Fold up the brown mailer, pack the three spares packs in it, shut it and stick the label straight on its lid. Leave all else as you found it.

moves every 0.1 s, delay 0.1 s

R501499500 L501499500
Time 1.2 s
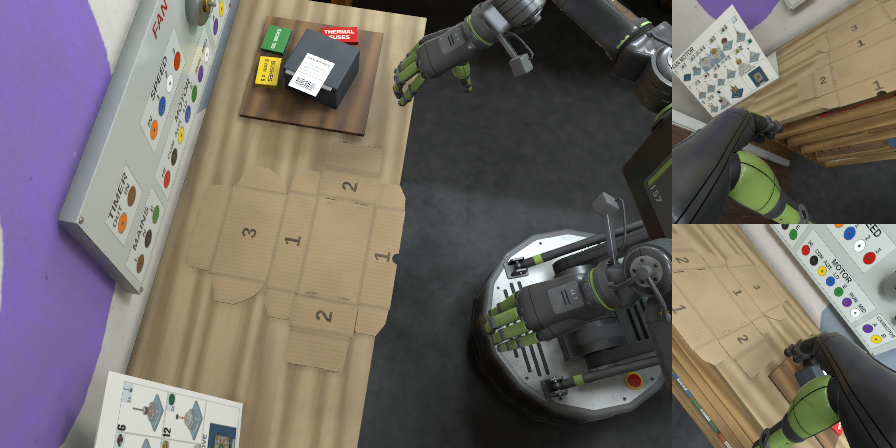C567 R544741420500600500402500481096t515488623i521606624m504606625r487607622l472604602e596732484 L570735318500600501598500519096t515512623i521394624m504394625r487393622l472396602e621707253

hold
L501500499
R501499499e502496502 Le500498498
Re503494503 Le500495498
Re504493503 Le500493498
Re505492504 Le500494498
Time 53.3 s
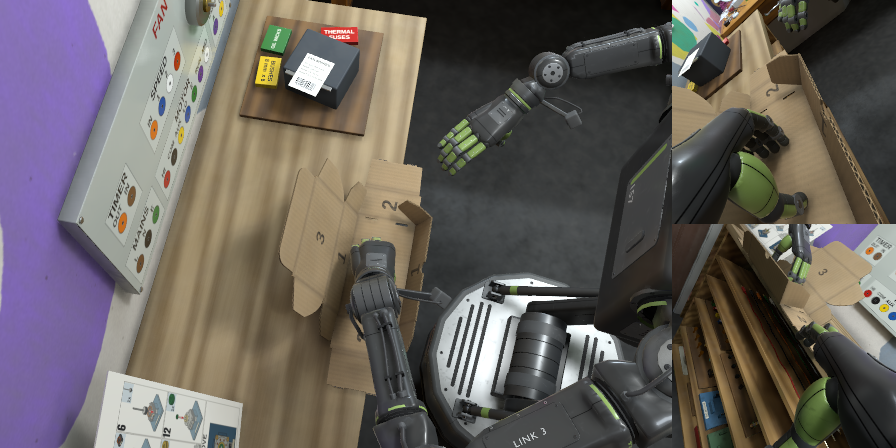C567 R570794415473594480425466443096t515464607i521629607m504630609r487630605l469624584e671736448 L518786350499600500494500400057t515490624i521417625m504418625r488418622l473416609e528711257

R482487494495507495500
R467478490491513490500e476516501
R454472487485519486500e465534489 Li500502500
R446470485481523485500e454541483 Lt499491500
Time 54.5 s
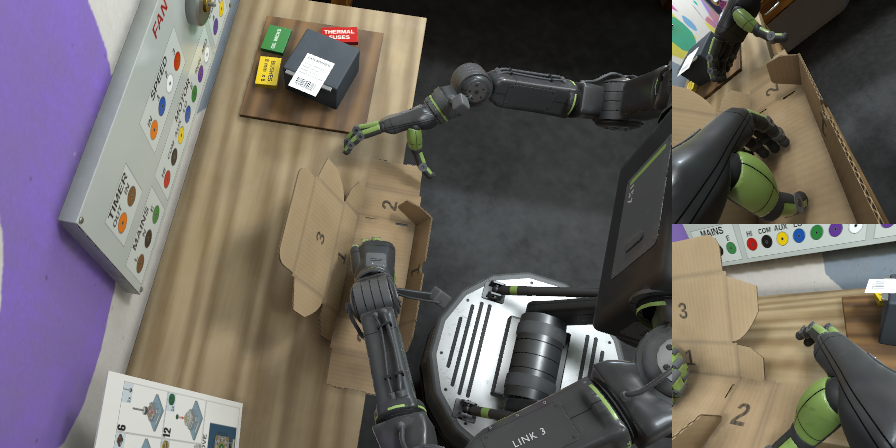C567 R522780401470562427406492532096t515464606i521630607m504631608r487631604l469625583e633765424 L518786350500600500494500400055t515488624i521419625m504418625r488418622l473416609e528711257

R488506470499494500500
R490507470500490500500t500505505i500492507m500491507r500492507l502493508
R493506478500491500500t500512510i500488510m500487510r500488510l503490511
R496504488500495500500i500489509m500488509r500489509l502491509 Lt500496500
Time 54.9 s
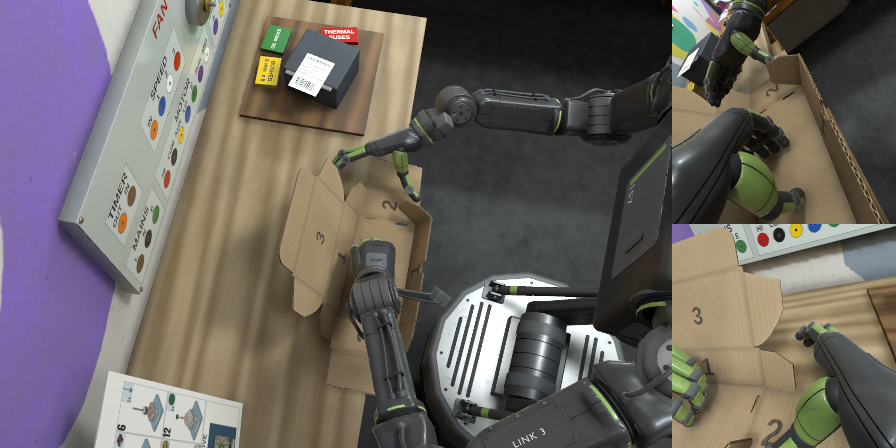C567 R517783388478560423403493523096t515466609i521625611m504626613r487626609l470621588e626766421 L518786350499600500494500400051t514485624i521419625m504418625r488418622l473416609e528711257

R500501496t500508506i500495504m500495504r500495504
R505500499t500501501i500499500m500500499r500497502 Lt500497500
R509499501500501501500t500500499i500497501m500499500 Lt500498500i501500499
R512498501500502501500t500504501i500495502m500497501 Lt500498501i501500500
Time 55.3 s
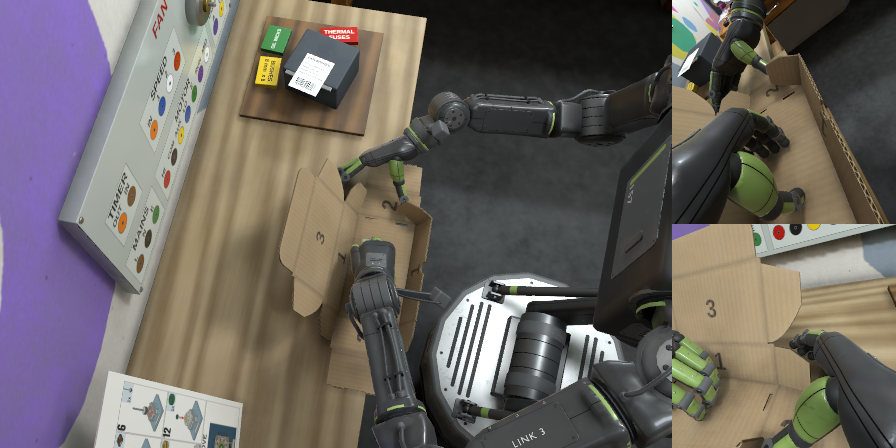C567 R518784386479560423402493521096t515476617i521617617m504618618r487618615l472614595e627766421 L518786350499600500494500400051t514485624i521419625m504418625r488418622l473416609e528711257

R513498500t500495497i500501500m500500501 Lt501499501i500499500
R514498499500501500500t500501501 Lt501500501
R512498499500502501500t500504501i500501500m500499500r500495503l500495504
R510499499t500510504i500496502 Lt501501500m500498501
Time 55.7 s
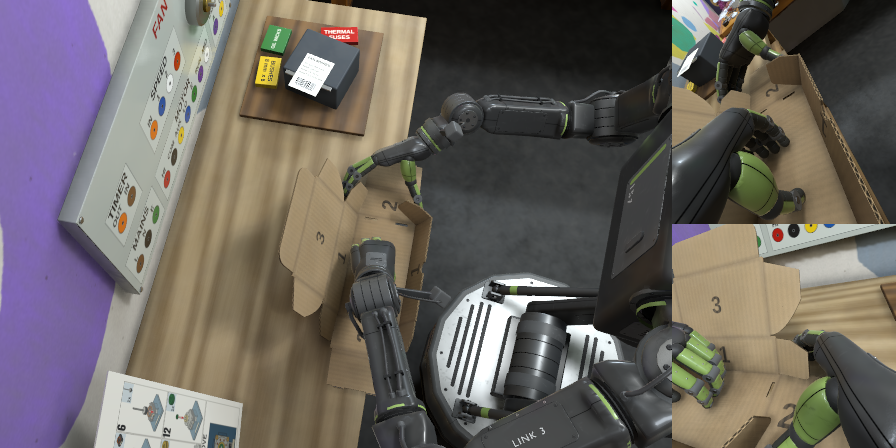C567 R523783386477560424403492523096t515475616i521618617m504617619r487617616l472614595e634767421 L518786351499600500494500400052t514485625i521419625m504419625r488418622l473416609e528711258

R507499500t500511504i500493503m500497501 Lt501501500
Rt500509503m500498501l500499501 L502510497t501502500
R501499500t500507502i500495502m500497501r500499501l500499501
R501499500t500505501m500497501r500499501 Lt501503501
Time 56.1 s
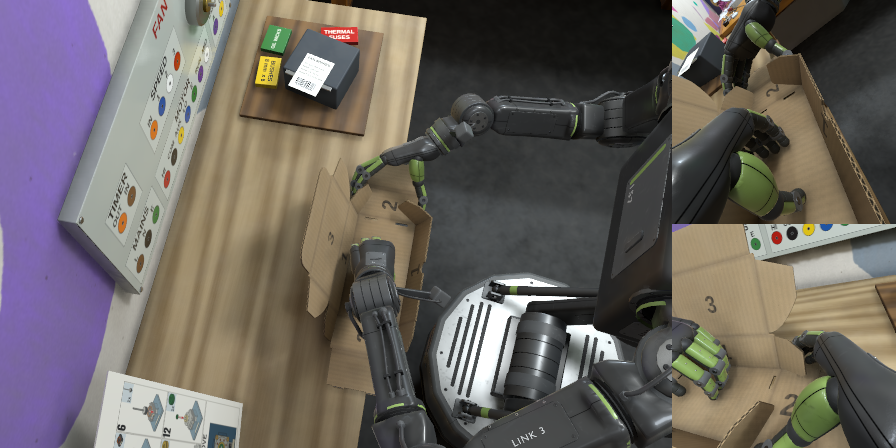C567 R525782386476560424403491524096t515488621i521612619m504614620r487612619l472610598e636767421 L518786351499600500494500400052t515486624i521418625m504419625r488418622l473416609e528711258

Rt500503501i500497501r500498501l500498501 Lm500497501
R500499500t500503501i500496502m500498502r500498501l500498501 Lt501503501
Rm500498502r500498501l500498501 Lt501504500
R500498499t500502501i500496502m500498502r500498501l500498501 Lm499496501
